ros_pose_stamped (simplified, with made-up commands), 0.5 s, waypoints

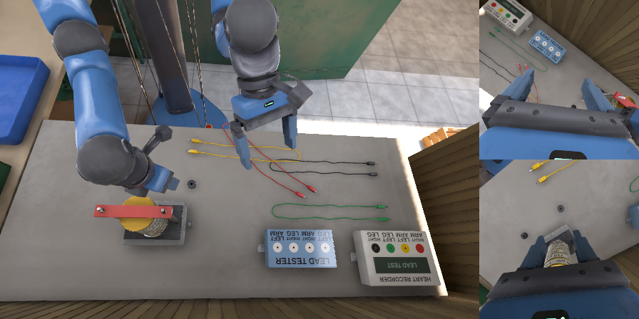R 638 -89 228, -12 18 -98, 62 78 6, 54. L 684 140 369, 58 10 -81, 18 -98 1, 94. Camera 835 -9 780, -33 20 -92, 29 95 10
right_pose: {position: {x: 0.6375, y: -0.0894, z: 0.2281}, orientation: {x: -0.325, y: -0.939, z: -0.064, w: 0.087}}
right_gripper: {position: 0.0542}
left_pose: {position: {x: 0.6840, y: 0.1399, z: 0.3694}, orientation: {x: -0.946, y: -0.088, z: -0.309, w: 0.025}}
left_gripper: {position: 0.0938}

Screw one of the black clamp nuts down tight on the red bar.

right_pose: {position: {x: 0.6128, y: -0.0504, z: 0.1194}, orientation: {x: -0.046, y: -0.998, z: -0.003, w: 0.039}}
left_pose: {position: {x: 0.6842, y: 0.1401, z: 0.3688}, orientation: {x: -0.947, y: -0.088, z: -0.309, w: 0.025}}
